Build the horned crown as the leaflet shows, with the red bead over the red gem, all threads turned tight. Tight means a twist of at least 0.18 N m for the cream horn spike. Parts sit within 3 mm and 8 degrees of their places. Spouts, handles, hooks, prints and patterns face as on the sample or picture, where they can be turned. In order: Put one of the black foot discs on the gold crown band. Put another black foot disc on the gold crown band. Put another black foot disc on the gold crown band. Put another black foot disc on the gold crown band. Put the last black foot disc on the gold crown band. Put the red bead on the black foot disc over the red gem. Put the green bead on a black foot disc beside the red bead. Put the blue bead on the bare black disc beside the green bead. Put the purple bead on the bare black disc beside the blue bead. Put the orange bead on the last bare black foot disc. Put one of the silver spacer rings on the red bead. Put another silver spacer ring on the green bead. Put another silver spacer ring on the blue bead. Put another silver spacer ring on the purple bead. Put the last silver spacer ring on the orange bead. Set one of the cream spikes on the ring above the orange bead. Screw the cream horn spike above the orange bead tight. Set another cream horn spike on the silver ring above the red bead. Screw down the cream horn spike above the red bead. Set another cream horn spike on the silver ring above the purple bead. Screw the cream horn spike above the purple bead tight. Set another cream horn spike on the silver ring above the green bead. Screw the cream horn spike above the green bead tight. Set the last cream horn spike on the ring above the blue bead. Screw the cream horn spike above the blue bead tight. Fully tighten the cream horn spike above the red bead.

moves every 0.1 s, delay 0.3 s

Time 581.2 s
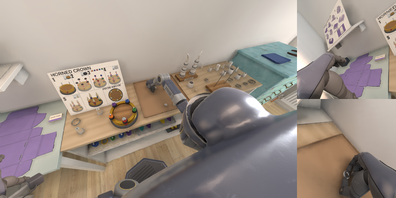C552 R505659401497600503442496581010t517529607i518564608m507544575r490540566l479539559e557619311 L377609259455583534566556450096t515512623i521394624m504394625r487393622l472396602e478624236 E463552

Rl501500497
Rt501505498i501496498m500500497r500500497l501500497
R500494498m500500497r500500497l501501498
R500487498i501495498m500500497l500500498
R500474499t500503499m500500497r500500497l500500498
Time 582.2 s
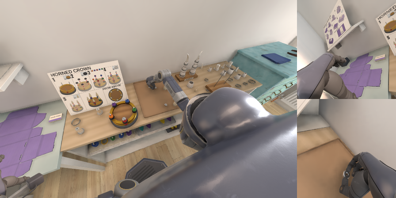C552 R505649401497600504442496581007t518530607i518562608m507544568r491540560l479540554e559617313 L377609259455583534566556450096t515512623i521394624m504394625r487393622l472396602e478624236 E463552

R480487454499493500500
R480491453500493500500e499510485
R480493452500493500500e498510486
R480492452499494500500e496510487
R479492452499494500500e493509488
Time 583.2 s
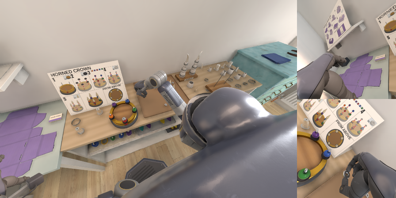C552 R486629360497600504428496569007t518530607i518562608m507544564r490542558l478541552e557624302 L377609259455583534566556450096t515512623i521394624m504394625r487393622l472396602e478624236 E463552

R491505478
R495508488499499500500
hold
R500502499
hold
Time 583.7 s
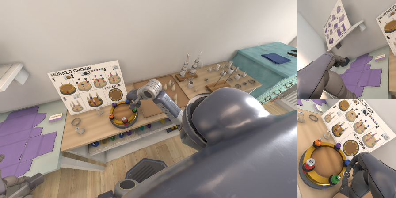C552 R477629341497600503421496562007t518530607i518562608m507544564r490542558l478541552e552628296 L377609259455583534566556450096t515512623i521394624m504394625r487393622l472396602e478624236 E463552

hold
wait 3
R501500500
hold
hold
hold
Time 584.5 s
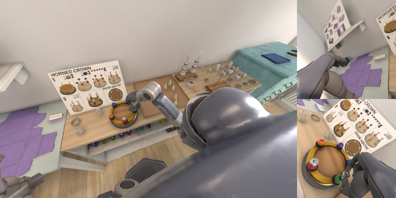C552 R476630340497600502421496562007t518530607i518562608m507544564r490542558l478541552e552629295 L377609259455583534566556450096t515512623i521394624m504394625r487393622l472396602e478624236 E463552

R501500498
R501502498
R501503499
R501504499
R501504499
R500504499
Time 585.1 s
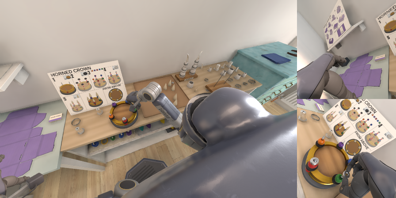C552 R477631339497600502421496562007t518530607i518562608m507544564r490542558l478541552e552629293 L377609259455583534566556450096t515512623i521394624m504394625r487393622l472396602e478624236 E463552

R500504499
R500504499
hold
R501501499
hold
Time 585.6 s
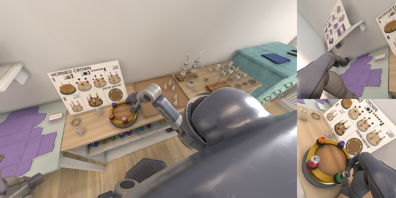C552 R477634340497600502421496562007t518531607i518562608m507544564r490542558l478541552e551630290 L377609259455583534566556450096t515512623i521394624m504394625r487393622l472396602e478624236 E463552

hold
R500504498
R500507498t500501499i501496498
R500507498i500498500e499502491
R501506499501500500500t500499500i500501500e500501492
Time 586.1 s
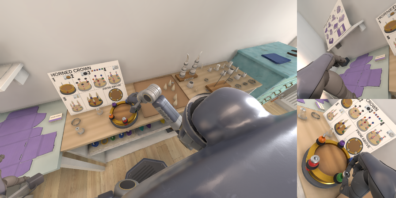C552 R477634340497600502421496562007t518531606i518562608m507544564r490542558l478541552e551630289 L377609259455583534566556450096t515512623i521394624m504394625r487393622l472396602e478624236 E463552

Rt500497500i500502499e499501494
Rt500496500i500503499
R500499499t500496500i500503500
Rt500498500
R500498499m500499504r500499503l500498502
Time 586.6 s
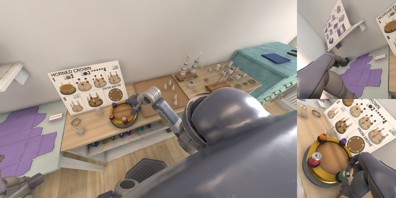C552 R477638340497600503421496562010t518529606i518565608m507544564r490542558l478541552e550632285 L377609259455583534566556450096t515512623i521394624m504394625r487393622l472396602e478624236 E463552

R501492500m500500506r500499504l500499504
R502485503i499501499m500499507
R509481514500502500500m500500506r500500504l500500502
R516481526500505500500t499498500i499502499l500500502
R522493537500506500500i500502500
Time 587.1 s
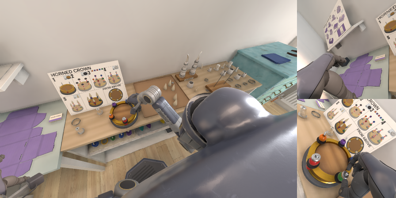C552 R477635340497600503421496562014t518526606i518567608m507544569r490541561l478540555e550631287 L377609259455583534566556450096t515512623i521394624m504394625r487393622l472396602e478624236 E463552

R525505543500507500500r500500502l501500502
R527511544500508500500m500500501e511494505
R527512544500508500500e511493507
R526513545501507500500l500499501e509493509
R526513545501507500500
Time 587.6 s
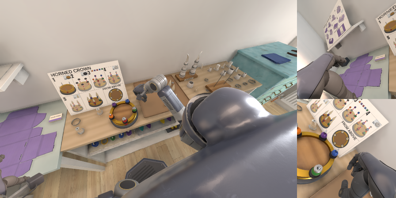C552 R488632358497600503428496569017t517524606i517570607m507543573r490541565l478540558e556626298 L377609259455583534566556450096t515512623i521394624m504394625r487393622l472396602e478624236 E463552

R526512544501508500500
R526511544501508500500
R526512544501508500500
R526513543500507500500e505487517
R524515541501507500500e504488517
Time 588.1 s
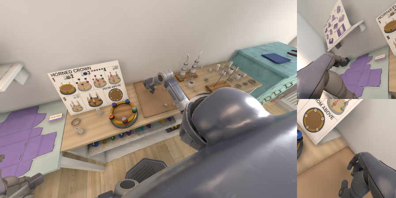C552 R503639383498600503439496579017t517524606i517570607m507543574r490541566l478539559e560622303 L377609259455583534566556450096t515512623i521394624m504394625r487393622l472396602e478624236 E463552

R521517535501507500500
R512518521
R505515509
R501508501
R500502499
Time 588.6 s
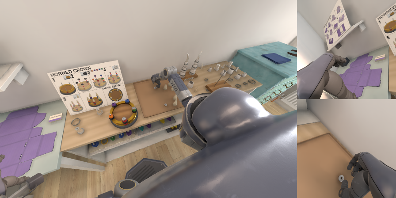C552 R516648404498600503449497586017t517524606i517570607m507543574r490541566l478539559e562616312 L377609259455583534566556450096t515512623i521394624m504394625r487393622l472396602e478624236 E463552

hold
hold
R499499498
hold
R500501498
R500506499
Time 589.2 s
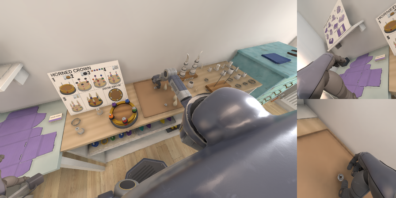C552 R517651406498600503449496586017t517524606i517570607m507543574r490541566l478539559e562616312 L377609259455583534566556450096t515512623i521394624m504394625r487393622l472396602e478624236 E463552

R500511499
R500514499
R500513499t501505500i501495500
R500510499
R500506499i500495500
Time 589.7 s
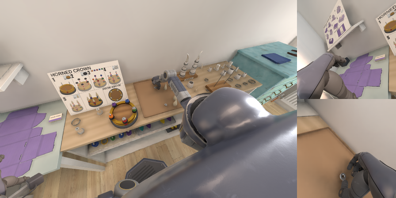C552 R517655406498600503449496586017t517524606i517570607m507543574r490541566l478539559e561617312 L377609259455583534566556450096t515512623i521394624m504394625r487393622l472396602e478624236 E463552

Rt500502500i500495500
Ri500495500
Rt500502500i500498500
Rt500500499i500499499
Rt500502498i500497498m500500497r500500497l501501498
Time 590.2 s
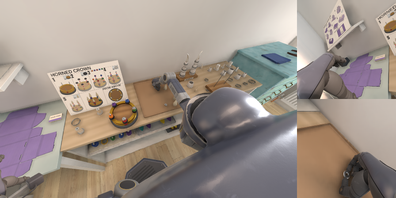C552 R517659406498600503449496586009t517529606i518563608m507543574r490541566l478539559e560618311 L377609259455583534566556450096t515512623i521394624m504394625r487393622l472396602e478624236 E463552

Rt500502499
R500496498t501503499i501496499m500500497r500500497l501500497
R500491498m500500497r500500497l500500498
R500480499i501495499m500500497l500500498
R500467499t499502499m500500497r500500497l500500498e507491508
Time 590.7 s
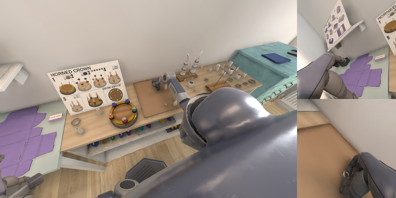C552 R517659406498600503449496586008t517530606i518562607m507543572r490541563l479540557e560618311 L377609259455583534566556450096t515512623i521394624m504394625r487393622l472396602e478624236 E463552

R496458496m500500497l500501498e508489509
R490454490e505490509
R480460481500498500500t500502499m500500497r500501498l500501498e501494506
R470474471500495500500e497501501
R464485465500494500500e494505498
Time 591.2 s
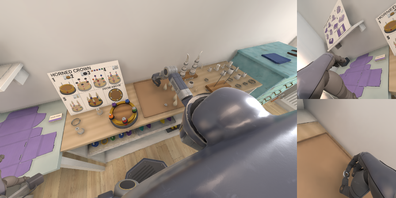C552 R516644405498600504449496586007t518531606i518562608m507543567r490540559l479540554e562615313 L377609259455583534565556450096t515512623i521394624m504394625r487393622l472396602e478624236 E463552

R462490464500494500500
R461492464499494500500
R461493463499494500500
R462492463500495500500
R462492463500495500500e489501504
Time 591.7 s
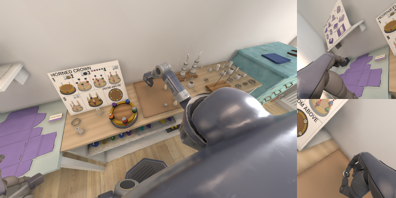C552 R498633389498600504442496581007t518531606i518562608m507543565r490541558l478541552e561616313 L377609259455583534566556450096t515512623i521394624m504394625r487393622l472396602e478624236 E463552

R461492464500494500500e489499507
R462492464500494500500e486499508
R465494466499495501500e484500507
R470497471499495500500e486500506
R477502478500496500500e489501503
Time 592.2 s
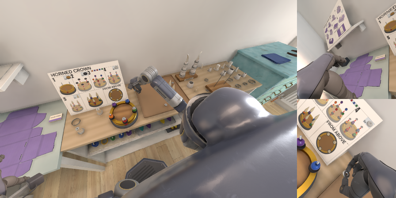C552 R476629370498600504434496575007t518531606i518562608m507543565r490541558l478541552e554618314 L377609259455583534566556450096t515512623i521394624m504394625r487393622l472396602e478623236 E463552

R487507487
R494507493
R499503497
R500501499
hold
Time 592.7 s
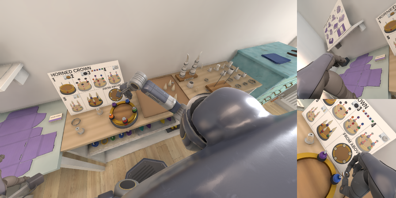C552 R464630358497600503429496571007t518531606i518562608m507543565r490541558l478541552e548618316 L377609259455583534566556450096t515512623i521394624m504394625r487393622l472396602e478624236 E463552

hold
R500500499
R500502500
R501504500
R501504499
R500504499
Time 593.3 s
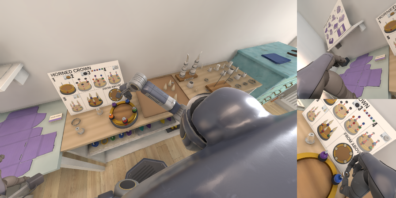C552 R463631358497600503429496571007t518531606i518562608m507543565r490541558l478541552e548619316 L377609259455583534566556450096t515512623i521394624m504394625r487393622l472396602e478624236 E463552

R500504499
R500504499
R500503499
R501502499
R501501499
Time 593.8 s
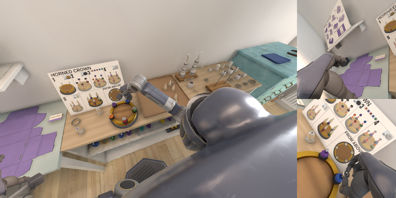C552 R463633358497600503429496570007t518531606i518562608m507543565r490541558l478541552e548620314 L377609259455583534566556450096t515512623i521394624m504394625r487393622l472396602e478624236 E463552

hold
hold
R500503499
R500507499t500501499i500496498m500501500r500501500
R500507499t500501500i500499499
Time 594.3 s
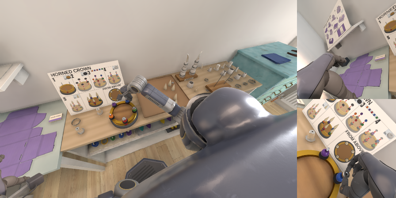C552 R463634358497600503429496570007t518531606i518562608m507543565r490541558l478541552e548621313 L377609259455583534566556450096t515512623i521394624m504394625r487393622l472396602e478624236 E463552

R500505499t500499500i500501500m500499500r500499500
R500503499t500498500i500502500m500499500r500499500
Rt500496500i500503500
Rt500495501i500504500
Rt500497500i500504500m500500502r500500501l500500501
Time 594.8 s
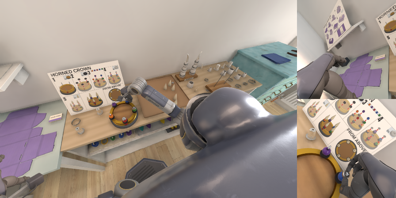C552 R463638358497600503429496571009t518530607i518563609m507543565r490541558l478541552e548622311 L377609259455583534566556450096t515512623i521394624m504394625r487393622l472396602e478624236 E463552

R501498499t499500499m500500505r500500502
R501493499t499501499i499500499m500500506r499501504l501497503
R503486499m499500506r499500504l501498505
R514480500500499500500m499500505r500500504
R527479500t500498500i500502500r500500502e515496500
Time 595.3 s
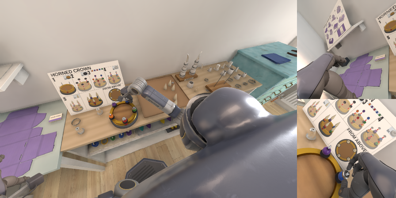C552 R464637358497600503429496571015t517526606i518568608m507543568r491541559l478541553e548622311 L377609259455583534566556450096t515512623i521394624m504394625r487393622l472396602e478624236 E463552

R539490501500498500500r500500502l500500502e522503486
R546504501500497500500m500501501e523511470
R549512501500498500500e519514461
R549513501500498500500r500499501l500500501
R548513501500498499500
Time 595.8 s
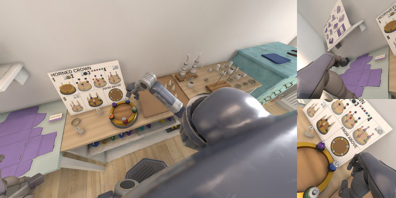C552 R477630359497600503428496569017t517524606i517569608m506543574r490541564l479539558e554621310 L377609259455583534566556450096t515512623i521394624m504394625r487393622l472396602e478623236 E463552

R548513501500498499500r500499501
R549513501500497499500
R550513501e492507474
R550512502500498500500e482509480
R548513501500497500500e479508488
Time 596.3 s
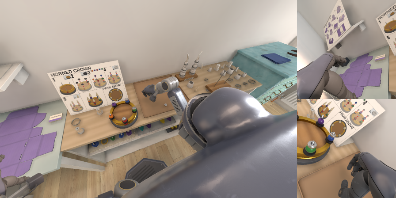C552 R503638359496600503425495566018t517524606i517570608m506544574r490540566l478539560e559628288 L377609259455583534566556450096t515512623i521394624m504394625r487393622l472396602e478624236 E463552

R543517501e481506493
R536519500500498499500e483504497
R523518500e486503498
R510514499e489502498
R503507499e494501499
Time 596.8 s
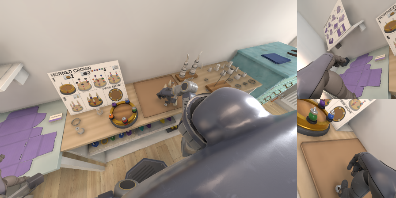C552 R529646360496600503422495563018t517524606i517570608m506544574r490540566l478539560e550632278 L377609259455583534566556450096t515512623i521394624m504394625r487393622l472396602e478624236 E463552

hold
R500500499
hold
R500500499
R500504499
R500509499
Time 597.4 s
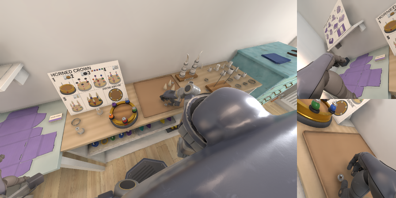C552 R533651360497600503422495562018t517524606i517570608m506544574r490540566l478539560e545633277 L377609259455583534566556450096t515512623i521394624m504394625r487393622l472396602e478624236 E463552

R500512498
R500514499t500504500i500496500
R500512499t500505500i500495500
R500509499i500495500
R500504499i501495500
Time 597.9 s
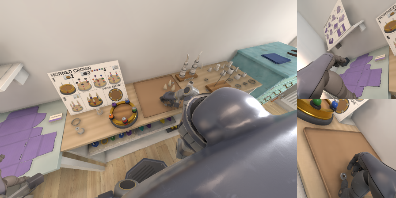C552 R533656360497600503422496562017t517524606i517570608m506544574r490540566l478539560e544634276 L377609259455583534566556450096t515512623i521394624m504394625r487393622l472396602e478624236 E463552

Ri501495500
Rt501502500i501495500
Rt500499500i500499499
Rt500501499i500497498m500500498r500500498l501501499
Rt500502499m500500497r500500497l501500497
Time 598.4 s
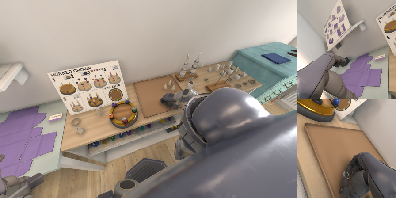C552 R533659360497600503422496562009t517529606i518563608m506544574r490540566l478539560e542634275 L377609259455583534566556450096t515512623i521394624m504394625r487393622l472396602e478624236 E463552

R500499499t500504499i500496499m500500497r500500497l501500497
R500494499i501496499m500500497r500500497l501500497
R500487499t500503499m500500497r500500497
R500474499i501495498m500500497r500500497l500500498
R499463499m500500497r500500497l500500498
